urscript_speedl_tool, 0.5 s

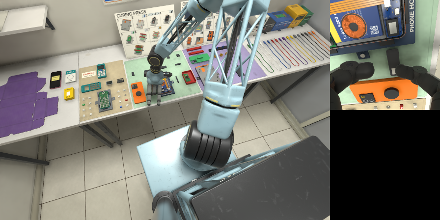R -77 793 572, -14 99 0, 5 1 -100, 32, tips 0 -29 158, 30 124 157, 0 27 160, -30 124 157. Base. Camera 831, 0 89 46, 100 0 0

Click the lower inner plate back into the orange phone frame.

speedl(in_tool([-0.019, 0.027, 0.037, -0.05, -0.03, -0.32]), a=5)
rq_move(200)
set_thumb([0.000, 0.000, 0.000])
set_index([0.000, 0.000, 0.000])
set_middle([0.000, 0.000, 0.000])
set_ring([0.000, 0.000, 0.000])
set_base([0.000, 0.000, 0.000])
